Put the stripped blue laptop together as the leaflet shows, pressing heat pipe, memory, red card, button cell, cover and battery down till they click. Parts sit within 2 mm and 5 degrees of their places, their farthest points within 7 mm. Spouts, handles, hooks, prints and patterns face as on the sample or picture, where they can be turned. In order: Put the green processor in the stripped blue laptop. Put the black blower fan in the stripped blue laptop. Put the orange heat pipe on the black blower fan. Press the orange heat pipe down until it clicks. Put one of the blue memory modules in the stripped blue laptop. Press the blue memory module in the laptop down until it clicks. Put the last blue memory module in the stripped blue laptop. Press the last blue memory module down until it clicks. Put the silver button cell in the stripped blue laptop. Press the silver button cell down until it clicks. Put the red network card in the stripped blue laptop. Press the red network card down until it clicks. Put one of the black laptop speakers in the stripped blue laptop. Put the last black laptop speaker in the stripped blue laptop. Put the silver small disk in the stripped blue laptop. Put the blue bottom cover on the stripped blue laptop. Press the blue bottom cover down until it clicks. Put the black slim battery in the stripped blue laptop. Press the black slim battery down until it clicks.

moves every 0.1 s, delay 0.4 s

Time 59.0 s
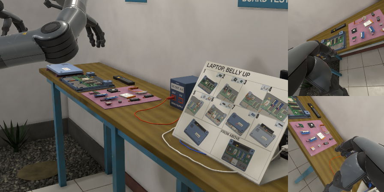C517 R444549592499600500560500580096t517487622i529606624m506607625r482607621e441533489 L363551641500600499441499420096t517513622i529394623m506393625r482393621e266541636

hold
B502500502
B507500509
B514500518
B521501528
R500501504 L500502504 B527501536
L499501503 B534501542
R499500502 B540502548
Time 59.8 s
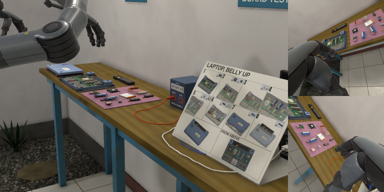C517 R443549596499600501558500582096t517487622i529606624m506607625r482607621e444533494 L362551643500600499443500418096t517513622i529394623m506393625r482393621e265541637

B545502556
B550503562
B555503567
L498501502 B558504572
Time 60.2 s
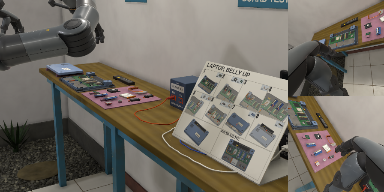C517 R440549625499600500547500588096t517487622i529606624m506607625r482607621e453533523 L353551661500600499453499412096t517513622i529394623m506393625r482393621e258541642

B560504574
R498500500 B563505577
B565505579
R498500501 B565505580
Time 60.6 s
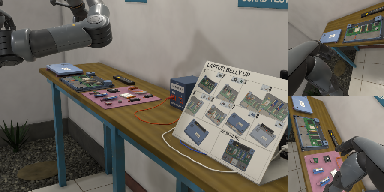C517 R427549669499600500528500596096t517487622i529606624m506607625r482607621e460533572 L334551687500600499472499404096t517513622i529394623m506393625r482393621e245541648

B565505579
B565505580
B563505577
B560505573
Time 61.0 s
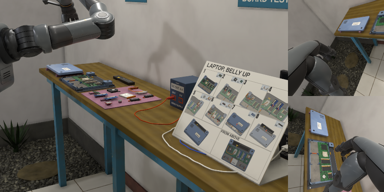C517 R400550717499600500504501600096t517487622i529606624m506607625r482607621e456533631 L306551711500600499497499400096t517513622i529394623m506393625r482393621e228541652

B558505570
B554504565
B550504559
R501499499 B545503553
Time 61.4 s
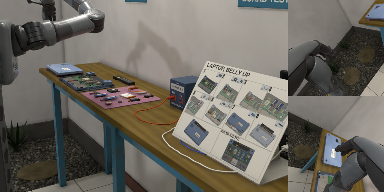C517 R362550756499600499479501598096t517487622i529606623m506607625r482607621e438533687 L272551728501600499521499402096t517513622i529394623m506393625r482393621e212541652

B540503547
L501499499 B533502539
B527502532
R502499498 L502499498 B521502524
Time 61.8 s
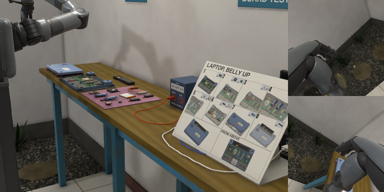C517 R326550781500600499461501592096t517487622i529606623m506607625r482607621e413533727 L243551736501600499539499408096t517513622i529394623m506393625r482393621e199541649

B515501516
R503499499 L502499500 B508501506
R503499499 B502501499
B500501494
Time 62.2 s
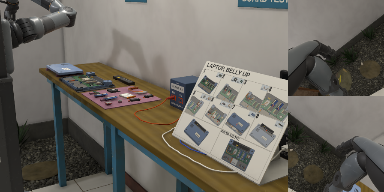C517 R305550790500600499452501588096t517487622i529606623m506607625r482607621e400533743 L227551737501600499549499413096t517513622i529394623m506393625r482393621e193541647

B500501488
B501501480
L500501501 B502501471
R501500501 B504501464
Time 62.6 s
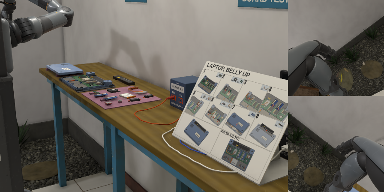C517 R303550793500600499451501587096t517487622i529606623m506607625r482607621e395533749 L225551739501600499550499413096t517513622i529394623m506393625r482393621e191541647

R502500500 B504501457
R502500500 B504501449
L501500500 B505501443
B506501437
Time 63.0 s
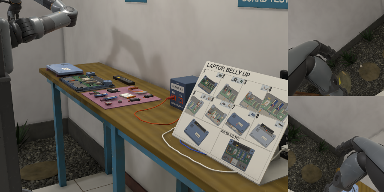C517 R315549794500600499458500591096t517487622i529606623m506607625r482607621e404533743 L233551747501600500542499409096t517513622i529394623m506393625r482393621e191541659

B506501431
R501500500 B506501426
L501499500 B506501423
B507501419
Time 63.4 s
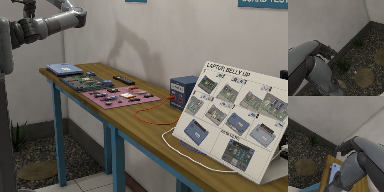C517 R335549795500600500471500596096t517487622i529606623m506607625r482607621e415533734 L248551759501600499529499404096t517513622i529394623m506393625r482393621e194541675

B508501416
B508501415
B507501413
R501500499 B507501412
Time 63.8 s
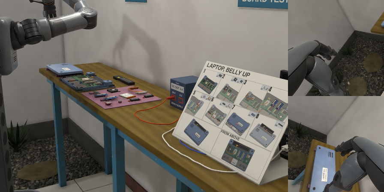C517 R371549789499600500495500600096t517487622i529606623m506607625r482607621e435533708 L278551776501600499505499400096t517513622i529394623m506393625r482393621e206541711

L501499498 B508501413
B508501414
B508501414
B508501415
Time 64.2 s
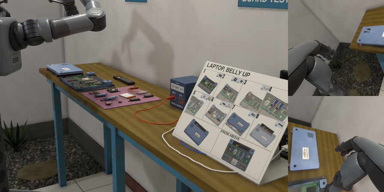C517 R401550777499600500517501599096t517487622i529606623m506607625r482607621e444533687 L308551785500600499483499401096t517513622i529394623m506393625r482393621e220541733

B508501419
B507501423
R499499500 B507501427
B507501433
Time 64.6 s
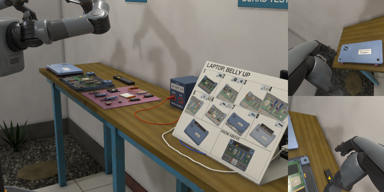C517 R434550752499600500543500590096t517487622i529606623m506607625r482607621e451533650 L346551786500600499457499410096t517513622i529394623m506393625r482393621e252541763

B506501439
L499500501 B506501445
R499500500 B506501452
B505502459
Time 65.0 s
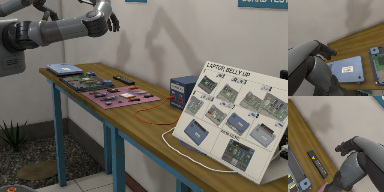C517 R454549728499600500562500579096t517487622i529606623m506607625r482607621e449533625 L375551779500600499439499421096t517513622i529394623m506393625r482393621e278541777

L499500501 B504502466
R499499501 B504502474
B503502482
B502502489
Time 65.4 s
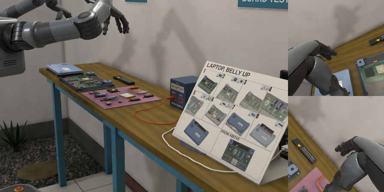C517 R464549711499600500572500570096t517487622i529606623m506607625r482607621e445533611 L392551772500600499429499430096t517513622i529394623m506393625r482393621e294541782

R499500501 L498500501
L498500500
L499500500
hold
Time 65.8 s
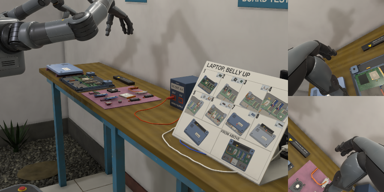C517 R468549700499600500577500564096t517487622i529606623m506607625r482607621e442533601 L402551767500600499423499436096t517513622i529394623m506393625r482393621e306541785

hold
hold
hold
B500500500
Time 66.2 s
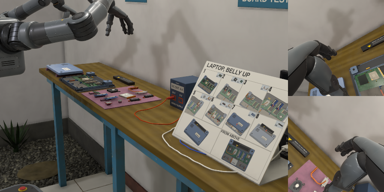C517 R468549701499600500577500564096t517487622i529606623m506607625r482607621e442533601 L401551767500600499424499436096t517513622i529394623m506393625r482393621e306541785

Rm500491501r500497501
Rm500466493r502477499
Ri500499500m500444472r505443481
Rm500449457r505439456
Rm500470461r503459450
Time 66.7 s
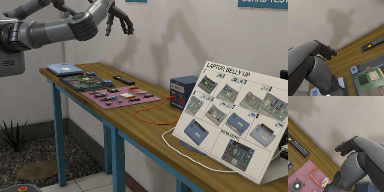C517 R468549701499600500577500564096t517487622i529606623m506607625r482607621e442533602 L401551767500600499424499435096t517513622i529394623m506393625r482393621e306541785

hold
hold
Rm500500495r500500494
Rm500500496
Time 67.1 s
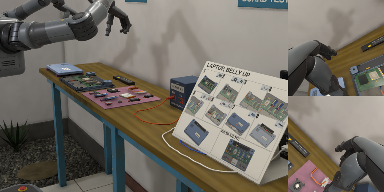C517 R468549701499600500577500564073t517487622i529605624m506548592r487545593e442533602 L401551767500600499424499435096t517513622i529394623m506393625r482393621e306541785

R499501501
R497502503501499501500r500500499
R495504506503499503500
R494506509504499504500e500500500
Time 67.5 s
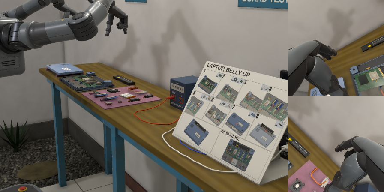C517 R468549701499600500577500564071t517487622i529605624m506544578r487540570e442533602 L401551767500600499424499435096t517513622i529394623m506393625r482393621e306541785

R492508513505498505500
R488509515506498506500e501502502
R486511517508498507500e500502500
R484512519509498509500e500502499
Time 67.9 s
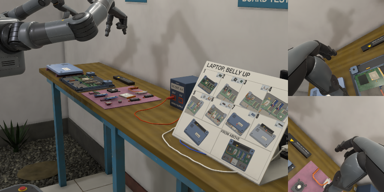C517 R466551703496600503576501565071t517487622i529605624m506544575r487540567e442534602 L401551767500600499424499436096t517513622i529394623m506393625r482393621e306541785

R481512520510498512500e501504501
R479512522511499514500e501504501
R477512523512500515500e501505501
R476510524513501517500e501506500
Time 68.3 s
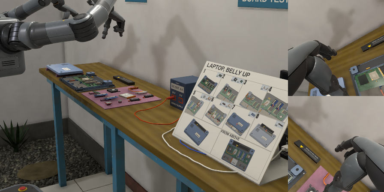C517 R462554709489599511574501567071t517487622i529605624m506544575r487540567e442535602 L401551767500600499424499436096t517513622i529394623m506393625r482393621e306541785

R476509523514502520500e501506501
R476508523515504522500e500504500
R477507523515506524500e500504499
R480505522515508526500e501508501
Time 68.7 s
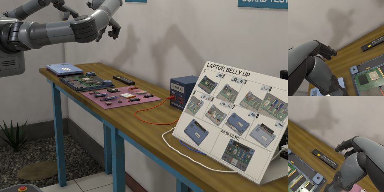C517 R452559720470591527572504569071t517487622i529605624m506544575r487540567e443536603 L401551767500600499424499436096t517513622i529394623m506393625r482393621e306541785

R485503520514510528500e501507501
R491504518514513530500e501508499
R499504516514516531500e500509501
R507507514513518532500e501508499
